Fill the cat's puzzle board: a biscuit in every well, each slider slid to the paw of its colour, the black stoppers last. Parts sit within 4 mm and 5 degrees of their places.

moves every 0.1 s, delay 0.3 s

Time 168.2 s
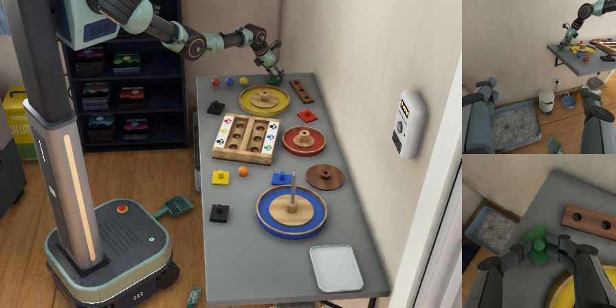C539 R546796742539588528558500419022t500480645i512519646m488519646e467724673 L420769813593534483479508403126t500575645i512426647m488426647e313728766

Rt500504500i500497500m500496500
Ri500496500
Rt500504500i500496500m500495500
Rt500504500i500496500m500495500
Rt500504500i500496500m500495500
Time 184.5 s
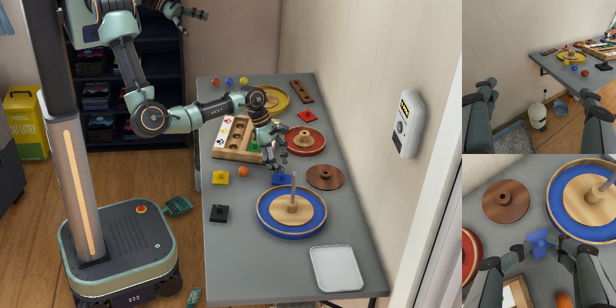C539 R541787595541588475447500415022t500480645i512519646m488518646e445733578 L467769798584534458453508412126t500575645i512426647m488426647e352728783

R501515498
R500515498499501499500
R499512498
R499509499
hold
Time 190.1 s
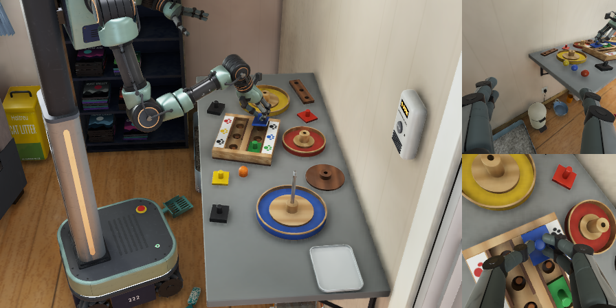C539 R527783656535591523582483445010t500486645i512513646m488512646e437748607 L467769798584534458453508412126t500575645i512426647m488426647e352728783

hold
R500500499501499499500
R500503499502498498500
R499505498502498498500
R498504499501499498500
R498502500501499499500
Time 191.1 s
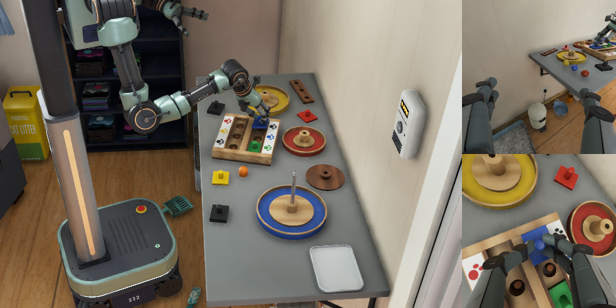C539 R527785656537589527582482446010t500486645i512513646m488512646e435748605 L467769798584534458453508412126t500575645i512426647m488426647e352728783

R501505496506500505500
R501504497504500504500t500506498
R501505498503500502500
R500504498502500501500
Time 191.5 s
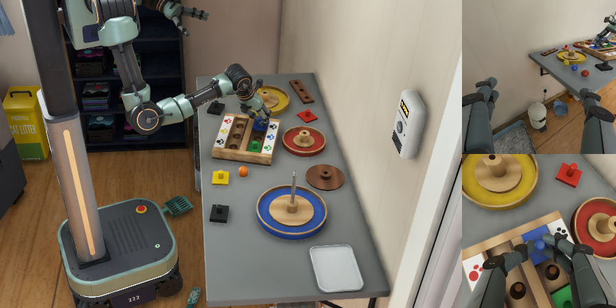C539 R527788655532589533583491445009t500486645i512513646m488512646e437746601 L467769798584534458453508412126t500575645i512426647m488426647e352728783

R499502496
R498500495m500495499
R498500495
hold
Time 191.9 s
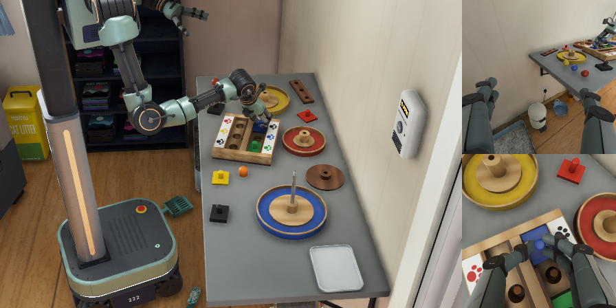C539 R528790655529588537583497444010t500486645i512513646m488512646e439745599 L467769798584534458453508412126t500575645i512426647m488426647e352728783

R499500498t500508497i500493497m500494498
Rt500509496m500493497
Rt500510496i500492497
hold
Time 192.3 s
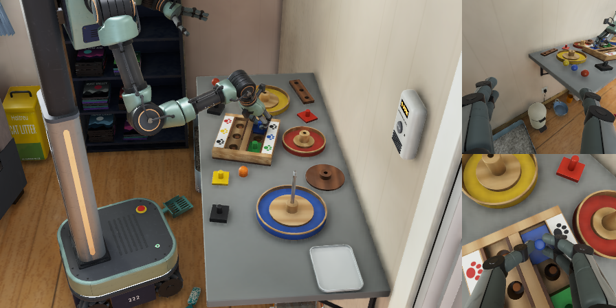C539 R527790653528588537583497444009t500486645i512513646m488512647e439745597 L467769798584534458453508412126t500575645i512426647m488426647e352728783

hold
R498499493
R497499487
R496499481t500508497i500493497m500494498
R495499478t500506498i500495498m500495498
R495499477
R496500480
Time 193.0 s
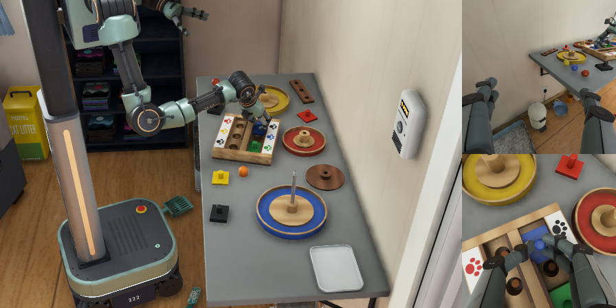C539 R527790650528588537583497444009t500486645i512513646m488512646e438743592 L467769798584534458453508412126t500575645i512426647m488426647e352728783

R496500484
R497499489
R498499494
hold
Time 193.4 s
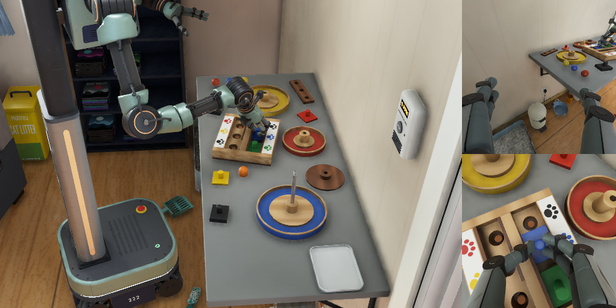C539 R525790643528588537583497444010t500486645i512513646m488512646e438739584 L467769798584534458453508412126t500575645i512426647m488426647e352728783

R499500499
hold
hold
hold
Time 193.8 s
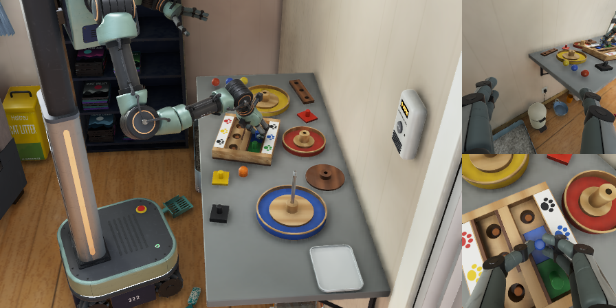C539 R524790640528588537583497444010t500486645i512513646m488512646e437737581 L467769798584534458453508412126t500575645i512426647m488426647e352728783

hold
R499500499
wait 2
Rt500503499i500497499m500498499
Rt500499500i500499500m500499500
Rt500498500i500501500m500501500
Rt500497500i500503500m500503500
Rt500497500i500504500m500504500
hold
Rt500497500i500501500
hold
Rt500496501
hold
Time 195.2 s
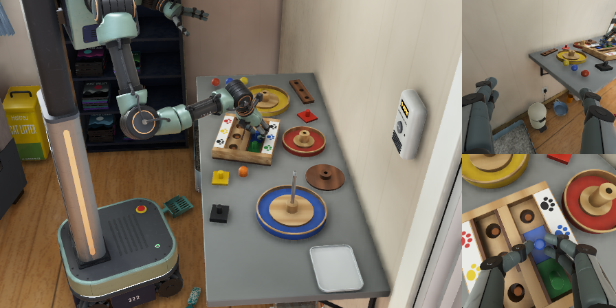C539 R524790639528588537583497444016t500483645i512517646m488516647e437737581 L467769798584534458453508412126t500575645i512426647m488426647e352728783

Rt500496501
hold
Rt500496501
R499494500t500495501m500501500
R499486500
R504478504500501499500t500498501i500501500m500502500
R512473511499504499500t500501500
R522476521499507499500t500502500
R531486530499510499500i500501500m500501500
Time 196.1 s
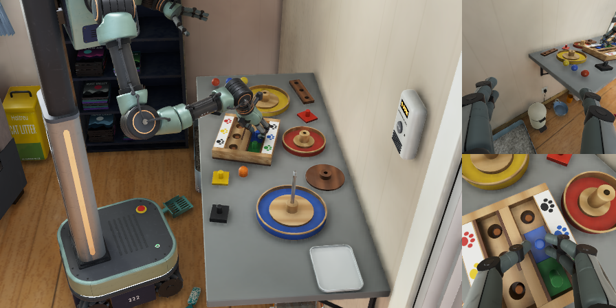C539 R524788640528588537583497444022t500478645i512517646m488517647e438737579 L467769798584534458453508412126t500575645i512426647m488426647e352728783

R537494536499512499500
R539498538499512498500
R538500537500512499500
R539500537501512499500
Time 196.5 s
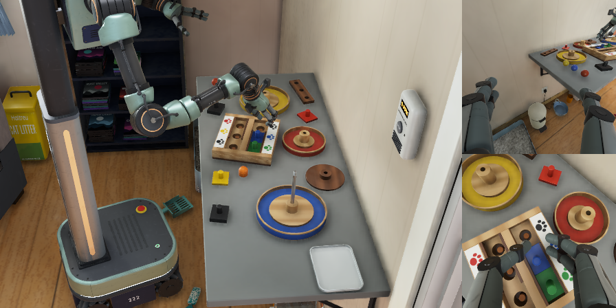C539 R533779647533588534578495437022t500480646i512518646m488518647e444741591 L467769798584534458453508412126t500575645i512426647m488426647e352728783

R538500536502511500500
R538501535502511500500
R535503531502510501500
R531505527503509501500
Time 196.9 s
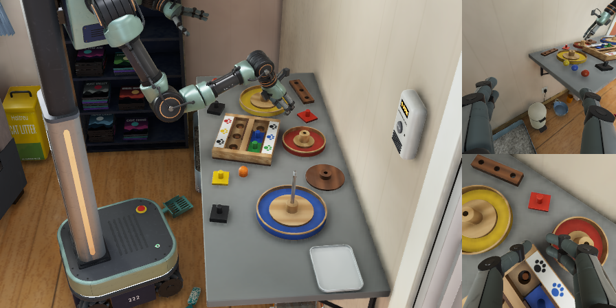C539 R549779662538588528566495425022t500480646i512519646m488519647e454743617 L467769798584534458453508412126t500575645i512426647m488426647e352728783

R525508522502508501500
R518512515502506500500
R511514509
R505513503
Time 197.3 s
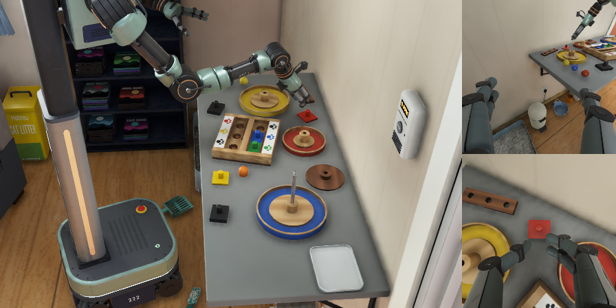C539 R564781676540588525555498416022t500480646i512519646m488519647e466736633 L467769798584534458453508412126t500575645i512426647m488426647e352728783

R501509501500501500500
hold
hold
hold
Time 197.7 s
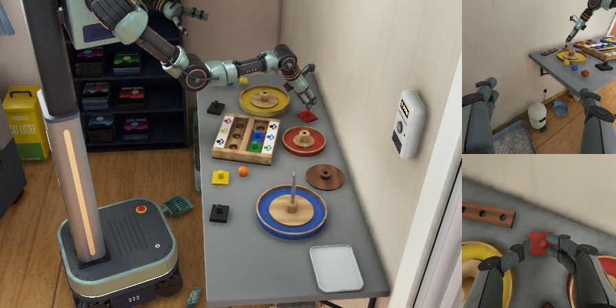C539 R570786681541588524550500414022t500480646i512519646m488519647e471731638 L467769798584534458453508412126t500575645i512426647m488426647e352728783

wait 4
R500498498
hold
hold
hold
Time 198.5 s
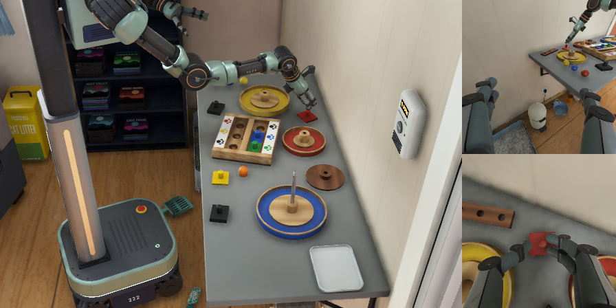C539 R570788681541588524550500413022t500480646i512519646m488519647e472731638 L467769798584534458453508412126t500575645i512426647m488426647e352728783

R501505498
R502512497
R502516497
R501515498
R500512498
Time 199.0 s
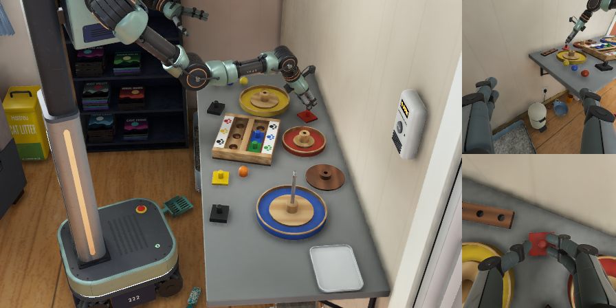C539 R571788681541588524550500413022t500480646i512519646m488519647e472730638 L467769798584534458453508412126t500575645i512426647m488426647e352728783

R499508499
hold
hold
R499499499
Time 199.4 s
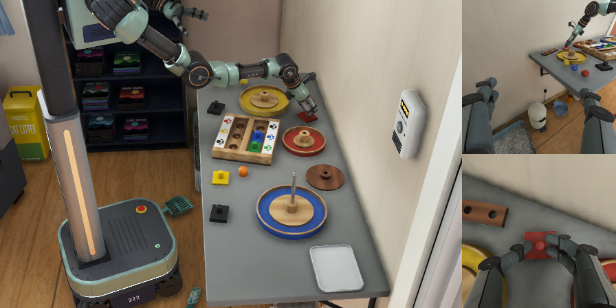C539 R572795680541588524550500413022t500480646i512519646m488519647e474729639 L467769798584534458453508412126t500575645i512426647m488426647e352728783

hold
Rt500504500i500496500m500496500
Rt500505500m500495500
Rt500505500i500495500m500495500
Rt500505500i500495500m500495500
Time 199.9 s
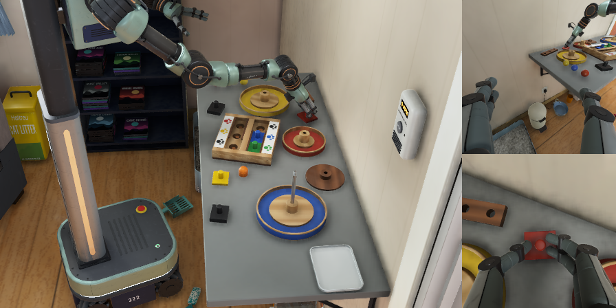C539 R571796680541588524550500413022t500480646i512519646m488519647e474729639 L467769798584534458453508412126t500575645i512426647m488426647e352728783

Rt500505500i500495500m500494500
Rt500501500i500499500m500499500
Rt500505498i500497499m500496498
Rt500509496i500494498m500493497
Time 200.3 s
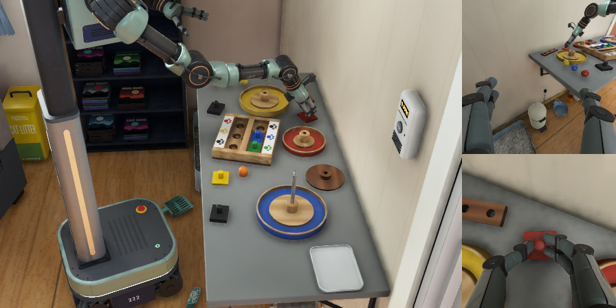C539 R571796680542588524550500413011t500485646i512514647m488514647e474729639 L467769798584534458453508412126t500575645i512426647m488426647e352728783

Rt500512494i500492496m500491496
Rt500511495
Rt500511496i500492497m500491497
Rt500511496
hold
R499498498
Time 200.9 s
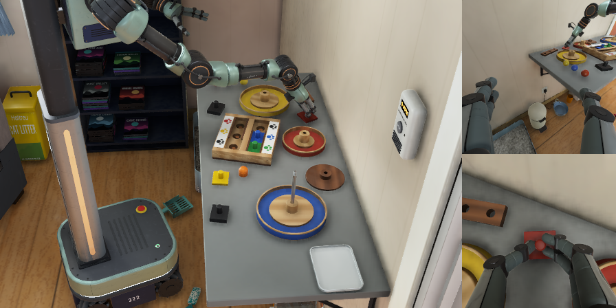C539 R571796680541588524550500413009t500487645i512513646m488513647e474729639 L467769798584534458453508412126t500575645i512426647m488426647e352728783

R499490498
R499479498
R499467497500501499500
R499461492500502499500
R497462479500506499500
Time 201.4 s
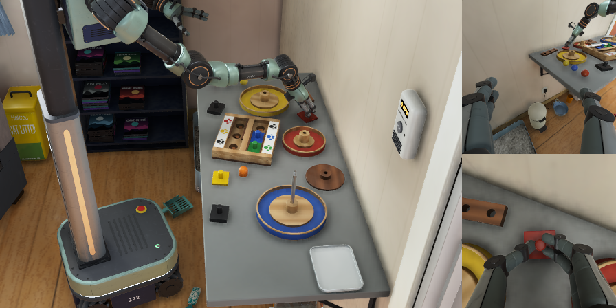C539 R571794680541588524550500413009t500487645i512513646m488513647e473729639 L467769798584534458453508412126t500575645i512426647m488426647e352728783

R495468466500509498500
R494477460499511498500
R494484460499510497500
R495490467500509498500
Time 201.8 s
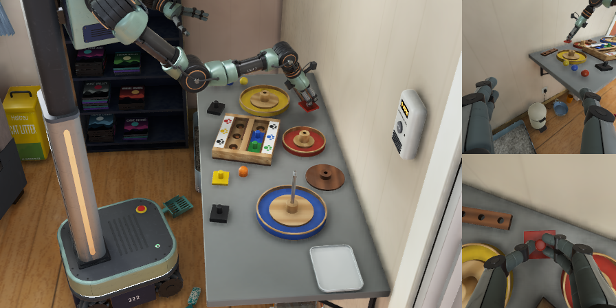C539 R571780677543587522546499411009t500487645i512513646m488513647e471732636 L467769798584534458453508412126t500575645i512426647m488426647e352728783

R496492472500507498500
R497493480500505499500
R497495485499504499500
hold
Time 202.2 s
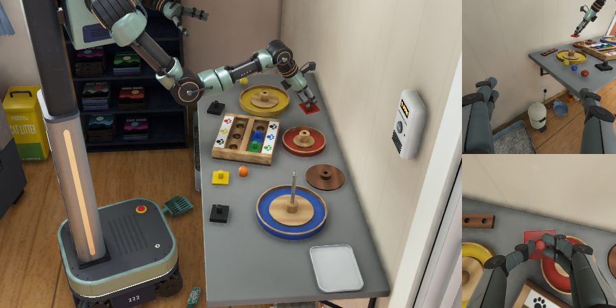C539 R569773661549586515533497406009t500487645i512513646m488513647e466737626 L467769798584534458453508412126t500575645i512426647m488426647e352728783

R499499497
hold
hold
B499501500
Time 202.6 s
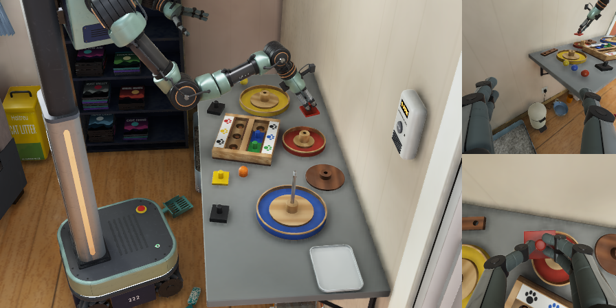C539 R568771655551585511528496404009t500487645i512513646m488513647e465738622 L467769798584534458453508412126t500575645i512426647m488426647e352728783

B492505503
B479512508
B465520514
B455526517
B454527517
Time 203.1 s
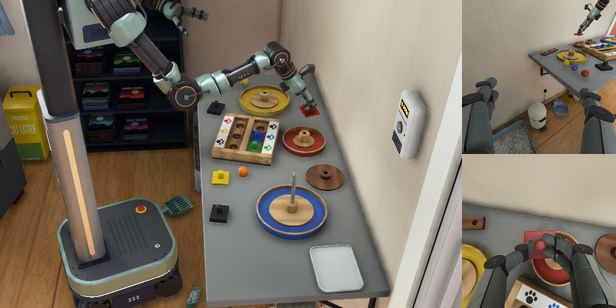C539 R568772655551585511528496404009t500487645i512513646m488513647e464738622 L467769798584534458453508412126t500575645i512426647m488426647e351728783

B457525516
B468519512
B484510506
B495507499
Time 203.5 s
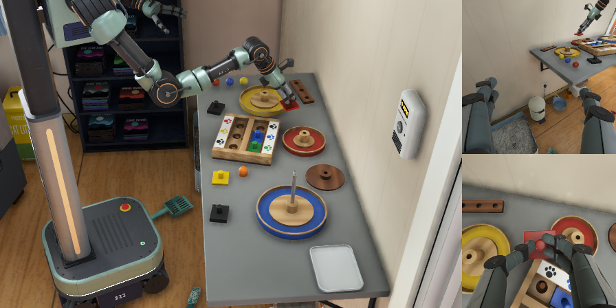C539 R548771665551585513532496405009t500487645i512513646m488513647e447738627 L441769804586534461457508410126t500575645i512426647m488426647e326728784

B499515491
B497532483
B493547477
B491557473
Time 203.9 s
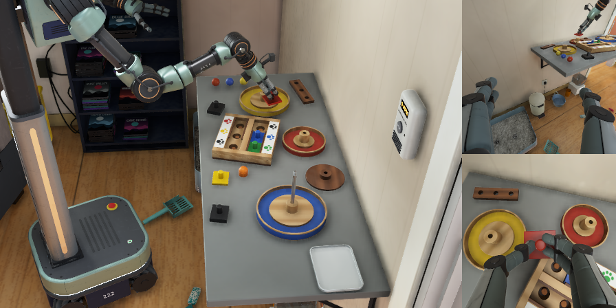C539 R537771671551585514534496406009t500487645i512513646m488513647e438738631 L427769807587533463459508409126t500575645i512426647m488426647e315728784

B489561471
B490559471
B491552474
B494538480
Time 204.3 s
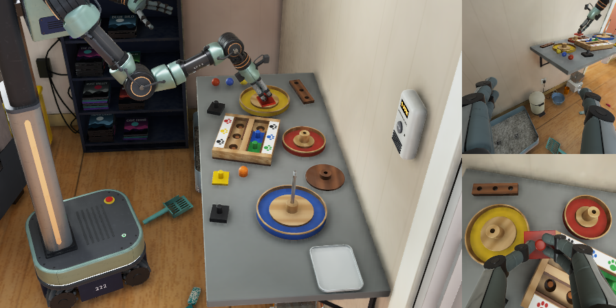C539 R529772673551585512528496404009t500487645i512513646m488513647e425738640 L427769815584534458453508412126t500575645i512426647m488426647e312728800

B497524488
R501500495
hold
hold
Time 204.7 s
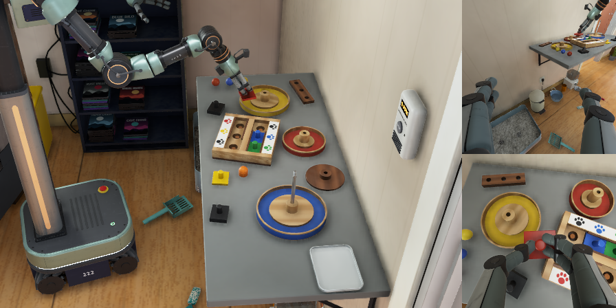C539 R515771680552585507521496402009t500487645i512513646m488513647e410738652 L424770829581533452447508416126t500575645i512426647m488426647e309728820

hold
hold
hold
hold
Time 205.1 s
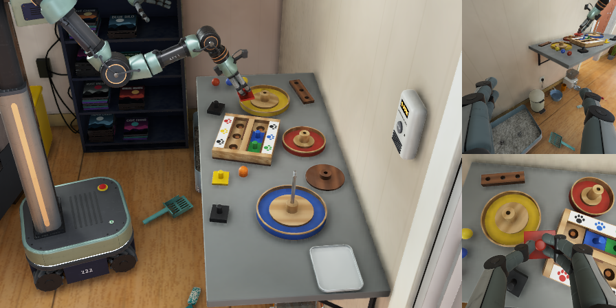C539 R515772679552585507520496402009t500487645i512513646m488513647e409738653 L425769829581534451446508416126t500575645i512426647m488426647e308728823

hold
hold
R498499490501502500500
R495498481501504500500
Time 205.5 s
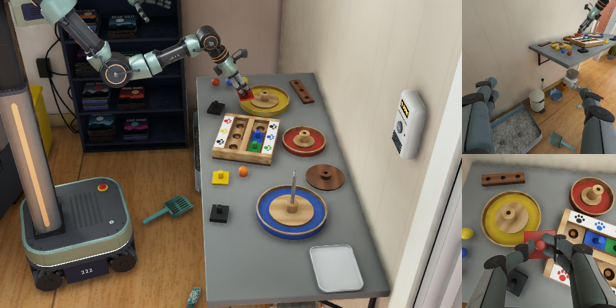C539 R514771679552585507520496402009t500487645i512513646m488513647e409738653 L424769829581534451446508416126t500575645i512426647m488426647e308728823

R492498470502507500500
R491498463502509499500
R490499456503511499500
R489498451504512499500
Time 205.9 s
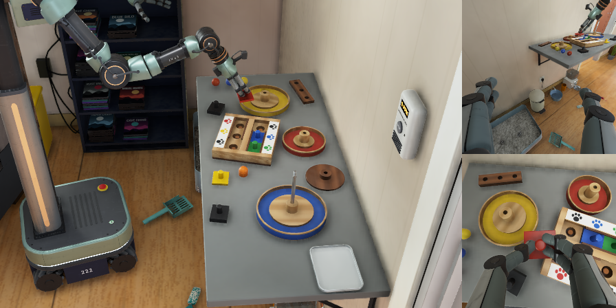C539 R514771676552585506518497402009t500487645i512513646m488513647e408738651 L425769829581534451446508416126t500575645i512426647m488426647e308728823

R489498448504512500500
R488498447504512500500
R488500448503512499500
R489503454503512499500
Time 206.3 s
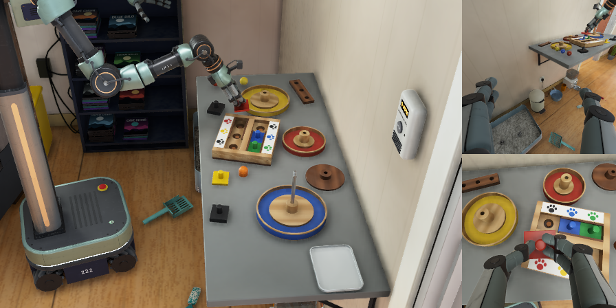C539 R510771659553585502503501400009t500487645i512513646m488513647e403738636 L424769829581534451446508416126t500575645i512426647m488426647e308728823

R491510461503510499500
R493518470502507499500
R495523482501504500500
R497522492
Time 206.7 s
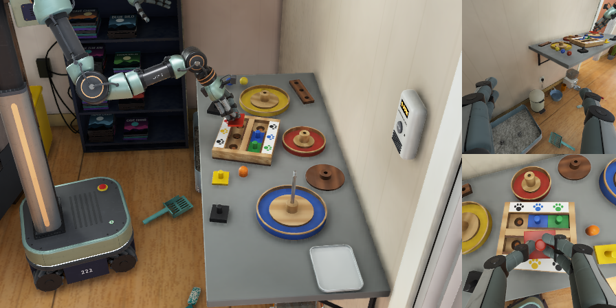C539 R505771639554584497486506401009t500487645i512513646m488513647e398732617 L424769829581534451446508416126t500575645i512426647m488426647e308728823

R498518498500501500500t500510496i500491497m500490496
R499512500
R499506500
hold
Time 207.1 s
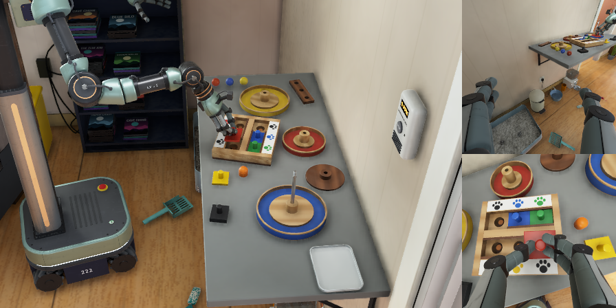C539 R503780630554584495479508403009t500487645i512513646m488513647e394731613 L424769829581534451446508416126t500575645i512426647m488426647e309728823

hold
hold
hold
hold
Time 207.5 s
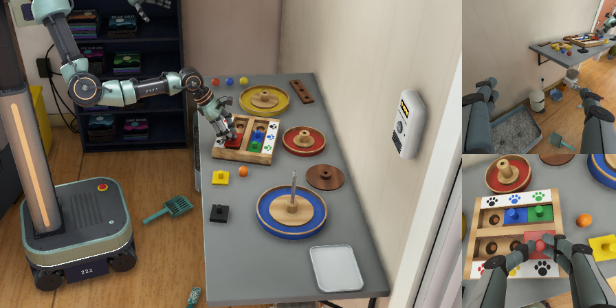C539 R503784630554584495479508403009t500487645i512513647m488513647e394732614 L425769829581534451446508416126t500575645i512426647m488426647e308728823

hold
R499498501
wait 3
R499501500
R499503500501499498500
R499505500
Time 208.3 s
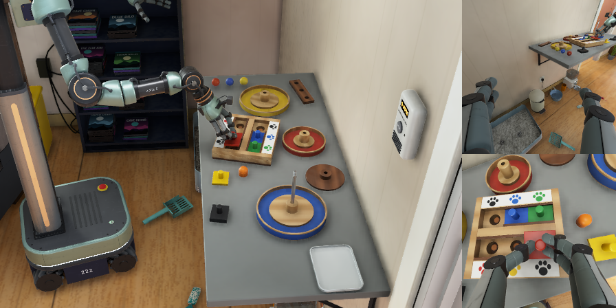C539 R503783630554584495479508403009t500487645i512513647m488513647e394732614 L425769829581534451446508416126t500575645i512426647m488426647e308728823

R498504499500499498500
R497502499
R498502499499500501500
R500503500498500504500
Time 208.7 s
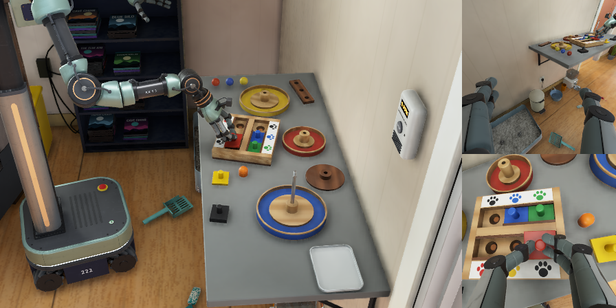C539 R503785630556583496480509402009t500487645i512513647m488513647e393732614 L425769829581534451446508416126t500575645i512426647m488426647e308728823

R501504501497500506500
R501505502497500507500
R501505501497500507500
R501504501497500506500
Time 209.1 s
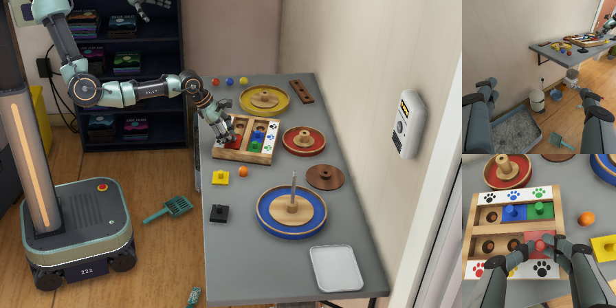C539 R503786630553584495480506402009t500487645i512513647m488513647e393733615 L424769829581534451446508416126t500575645i512426647m488426647e308728823

R501504501498500504500
R501504502499500502500
R500502502499500501500
R500500502
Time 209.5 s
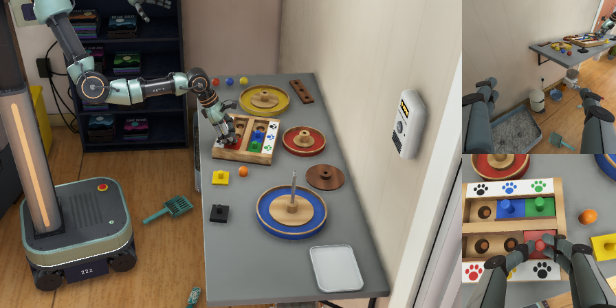C539 R504789631546589491480500402009t500487645i512513647m488513647e398734621 L425769829581534451446508416126t500575645i512426647m488426647e308728823

R500500503
R500500503
hold
hold
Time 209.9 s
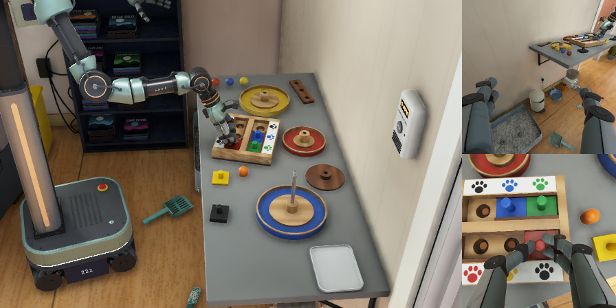C539 R504790632544589490480499402009t500487645i512513646m488513647e400735624 L424769829581534451446508416126t500575645i512426647m488426647e308728823

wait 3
R500500506
R502500512
R503500520
R504500525
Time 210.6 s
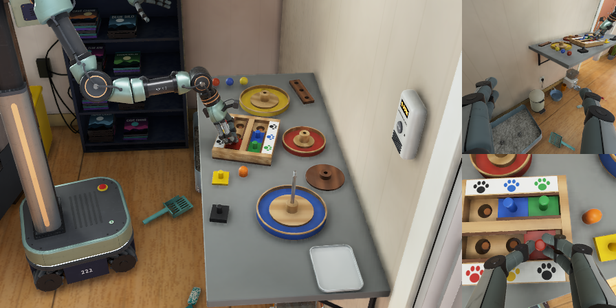C539 R504790632544589490480499402009t500487645i512513646m488512647e400735624 L424769829581534451446508416126t500575645i512426647m488426647e308728823

R505500530
R506500532
R506499532
R506499530
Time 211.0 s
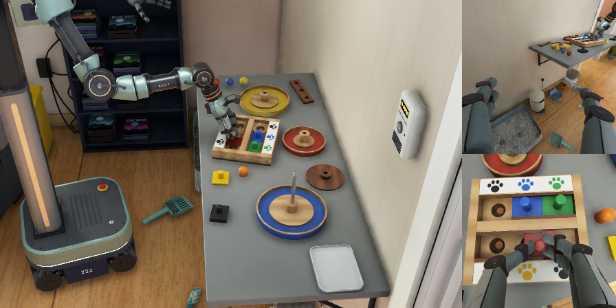C539 R506790641544589490480499402009t500487645i512513647m488513647e401737630 L424769829581534451446508416126t500575645i512426647m488426647e309728823

R505500526
R504500521
R502500515
R501500511
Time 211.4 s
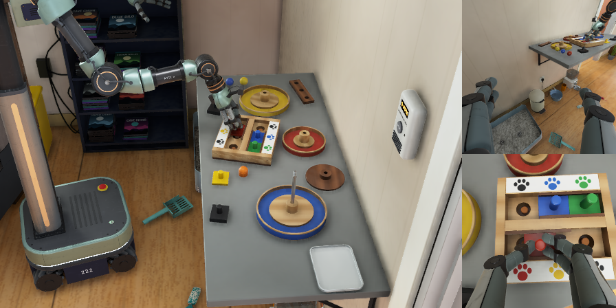C539 R509790654544589490480499402009t500487645i512513647m488512647e405739641 L425769829581534451446508416126t500575645i512426647m488426647e308728823

R501500506
hold
hold
hold
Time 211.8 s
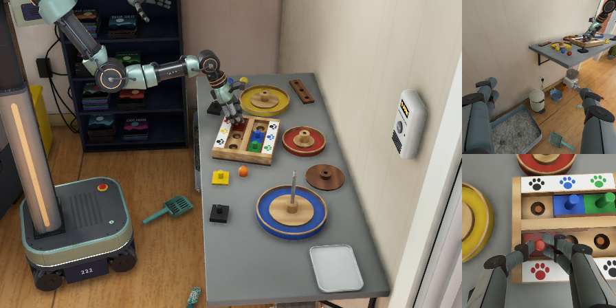C539 R510790660544589490480499402009t500487645i512513647m488512647e406739647 L424769829581534451446508416126t500575645i512426647m488426647e308728823

hold
Rt500505498i500495498m500496498
Rt500501500i500499500m500499500
Rt500499500i500502500m500501500
Rt500497500i500503500m500503500
Rt500496500i500504500m500504500
Rt500495500i500504500m500505500
Rt500497500
hold
Rm500501500
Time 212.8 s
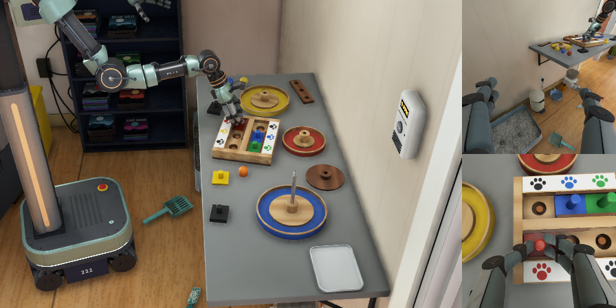C539 R510790660544589490480499402015t500483646i512516647m488515647e406739648 L424769829581534451446508416126t500575645i512426647m488426647e308728823

hold
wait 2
R499489499t500499500
R498479497500499500500
R496473487500498500500
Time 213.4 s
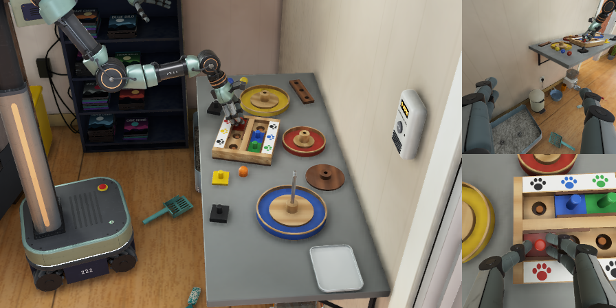C539 R510790660544589490480499402021t500481646i512519647m488519647e406739648 L424769829581534451446508416126t500575645i512426647m488426647e308728823

R493475474500496499500
R489482460500494499500
R486490449499493498500
R485497444499492498500
